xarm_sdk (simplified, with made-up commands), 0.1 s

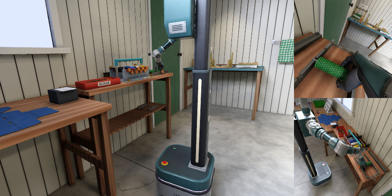R 475 -546 849, 28 -4 -96, -14 -99 0, 41, tips 15 18 124, 24 74 126, 6 74 125, -9 40 66, -22 40 59. Base. Camera -290 1073 1015, 47 -84 -25, -88 -48 -4
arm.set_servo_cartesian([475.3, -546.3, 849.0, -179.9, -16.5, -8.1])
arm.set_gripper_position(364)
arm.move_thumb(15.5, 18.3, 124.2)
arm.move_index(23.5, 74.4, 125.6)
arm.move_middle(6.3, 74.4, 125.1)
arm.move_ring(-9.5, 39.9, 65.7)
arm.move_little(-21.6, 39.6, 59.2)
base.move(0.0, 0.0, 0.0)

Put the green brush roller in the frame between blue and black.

arm.set_servo_cartesian([475.4, -546.4, 849.2, -179.9, -16.5, -8.0])
arm.set_gripper_position(291)
arm.move_thumb(15.5, 21.2, 124.3)
arm.move_index(23.5, 70.5, 125.6)
arm.move_middle(6.3, 70.7, 125.2)
arm.move_ring(-9.5, 39.8, 65.7)
arm.move_little(-21.4, 39.5, 58.6)
